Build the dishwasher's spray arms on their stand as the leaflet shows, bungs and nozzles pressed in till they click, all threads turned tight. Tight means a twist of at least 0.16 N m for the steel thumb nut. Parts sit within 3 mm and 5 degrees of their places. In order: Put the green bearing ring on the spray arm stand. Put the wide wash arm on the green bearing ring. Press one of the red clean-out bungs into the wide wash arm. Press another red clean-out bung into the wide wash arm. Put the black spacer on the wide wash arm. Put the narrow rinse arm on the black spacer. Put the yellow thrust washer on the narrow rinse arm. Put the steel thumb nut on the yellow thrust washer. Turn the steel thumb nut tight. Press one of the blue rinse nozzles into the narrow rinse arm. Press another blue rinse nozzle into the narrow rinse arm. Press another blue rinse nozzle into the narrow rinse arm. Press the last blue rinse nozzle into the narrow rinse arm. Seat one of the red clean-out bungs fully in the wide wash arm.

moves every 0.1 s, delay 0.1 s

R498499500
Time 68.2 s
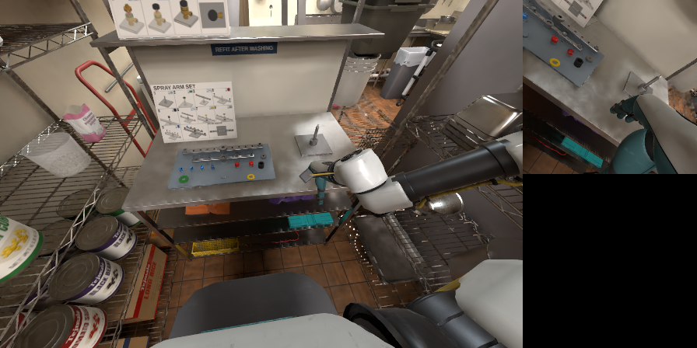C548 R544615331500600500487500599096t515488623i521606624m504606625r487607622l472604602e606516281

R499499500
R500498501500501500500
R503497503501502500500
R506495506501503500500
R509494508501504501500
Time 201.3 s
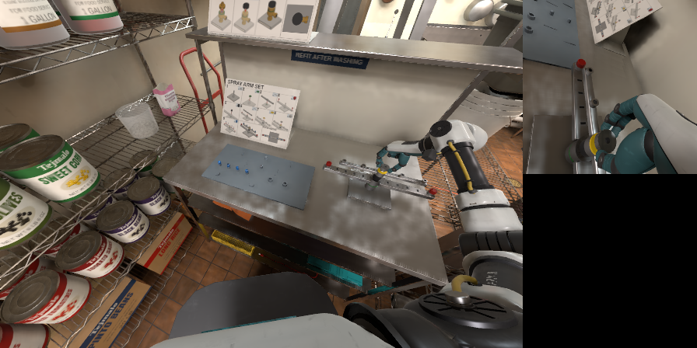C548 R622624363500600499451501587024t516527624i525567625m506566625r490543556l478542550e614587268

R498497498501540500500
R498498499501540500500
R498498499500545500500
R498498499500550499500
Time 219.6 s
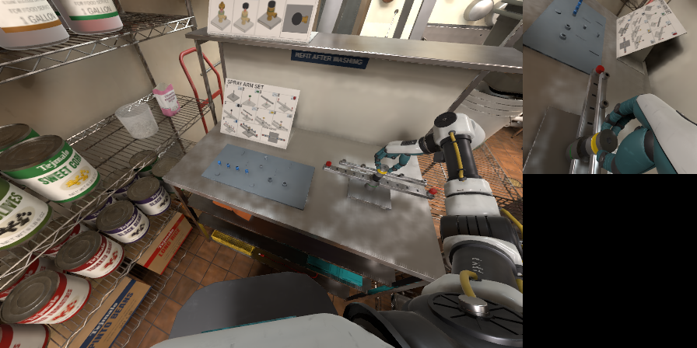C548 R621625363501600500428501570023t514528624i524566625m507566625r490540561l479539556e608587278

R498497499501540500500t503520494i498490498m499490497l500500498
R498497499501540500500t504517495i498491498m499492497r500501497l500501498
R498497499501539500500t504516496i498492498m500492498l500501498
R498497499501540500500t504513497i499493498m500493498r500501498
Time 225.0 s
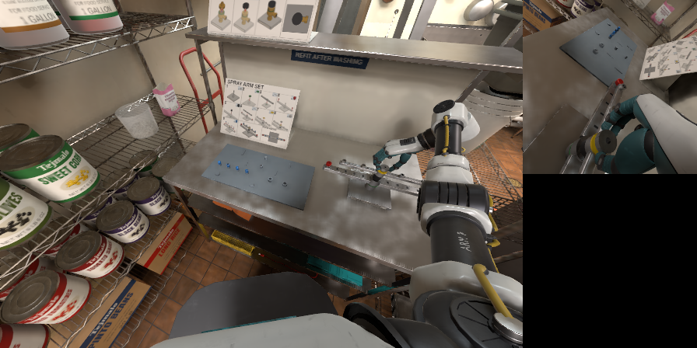C549 R621625364500600500407500536028t515525625i524567626m507567626r490540566l478539560e600581293

R499498497500507500500t503529489i498487496m499488494r500500497
R499497498500516500500t505535485i498483494m499484493l501500497
R498497498501526500500m499484493r500500497
R498497498501531500500t505535485i497482494m499483493r500500497l500500498
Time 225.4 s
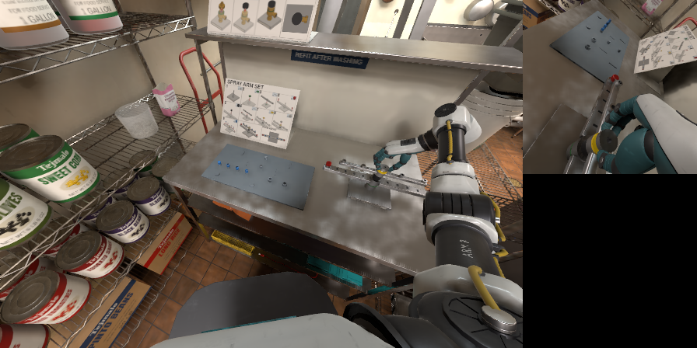C549 R622625363500600499412501548023t514528624i524566625m506567624r491540564l479539557e603584288

R498497498501534500500t505533487m500484494l500500498
R498497499500538500500t505529488i497484495m501485494r500500497l500501498
R498497499500540500500t504525492i498487497m501488496l501501498
R498497499501540500500t504521493i498489497m500490496r499500497l500501498
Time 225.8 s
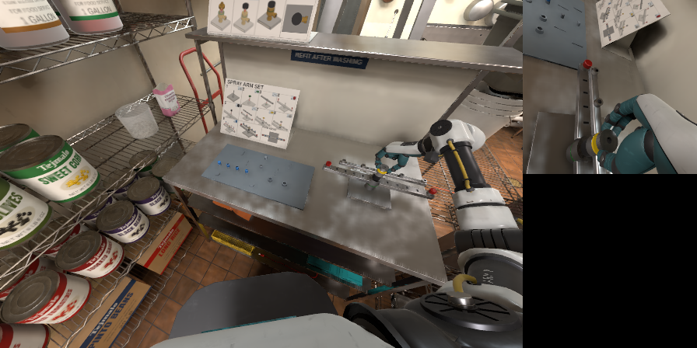C548 R621625363501600499444501583023t514529624i524566625m506566625r491540560l479540555e613587269

R498497499501539500500t504519494i498491497m499491497r499501497l500500498
R498497499501540500500t504516496i499492498m500492498l500500498
R498497500500543500500t504514496i499493498m500493498l500501498
R499497500500545500500m500492497r500502499
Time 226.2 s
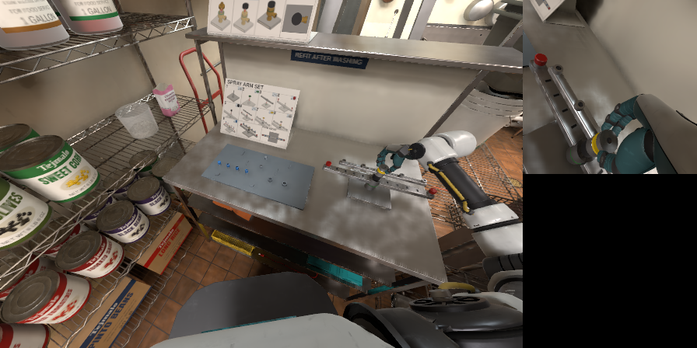C548 R621625363500600500505500600024t513528624i524567625m506567625r490541557l479541552e616589259

R499497500500549500500t505514496
R499497499500553499500t505516496i498491498m500491497
R499497499500555499500t504519494i498489497m500490496
R499497499499556499500t503520494
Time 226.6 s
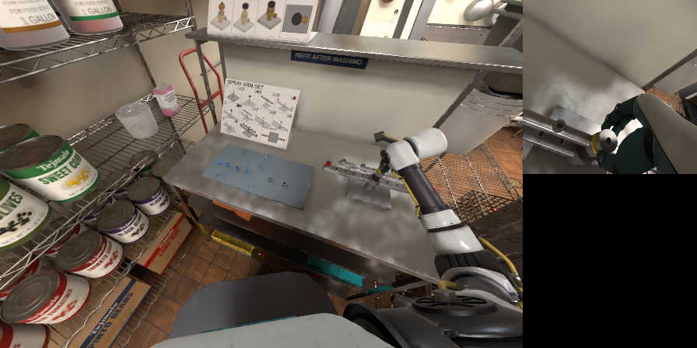C548 R621625363499600501568500573024t515528624i524567625m506567625r490542556l478542551e598606271

R499497499499556500500
R499497499499556500500m500492497
R499497499499555500500
R499497499498554499500
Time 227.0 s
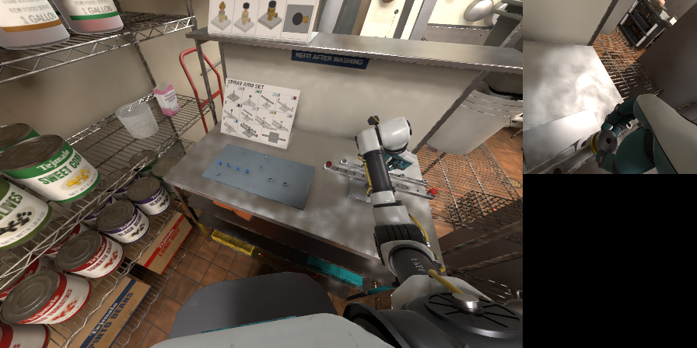C549 R622625363499600501599501514024t515527624i524566625m506566625r490543556l478542551e583608286

R498497498498541499500
R498497498499521499500t503519494i498491497
hold
hold
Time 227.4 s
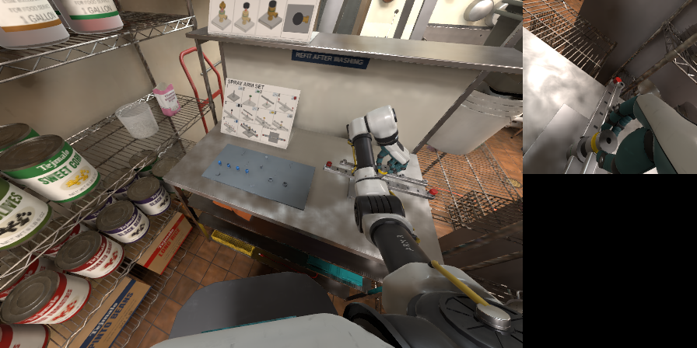C549 R622625363500600501591500459024t514527624i524566625m506566625r490543556l478542551e574599299

hold
R499497498499498500500t501509498i499496499m500496499
R499497498499493500500t499500500i500500501m500501500
R499498498500476500500t500497500i500502500m500502500
